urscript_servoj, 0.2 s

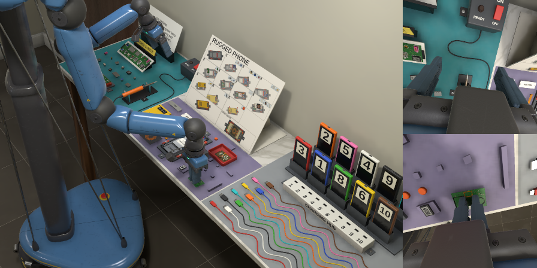R joints 23 4 88 0 -92 -44, 429 -363 822, 0 0 -100, 36 -93 0, 8. L joints 9 -14 130 0 -96 18, 402 269 967, 34 6 -94, 45 -89 11, 94. Torso joints 768. Base. Camera 189 -1775 2235, 14 75 -65, 98 -18 0
servoj([0.3986, 0.0668, 1.5354, -0.0019, -1.6036, -0.7695]) # right
rq_move(234) # right
servoj([0.1647, -0.2439, 2.2697, -0.0003, -1.6781, 0.3206]) # left
rq_move(0) # left
set_torso([0.768])
set_base([0.000, 0.000, 0.0000])

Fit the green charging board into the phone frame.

servoj([0.3956, 0.0640, 1.5666, -0.0021, -1.6319, -0.7664]) # right
rq_move(255) # right
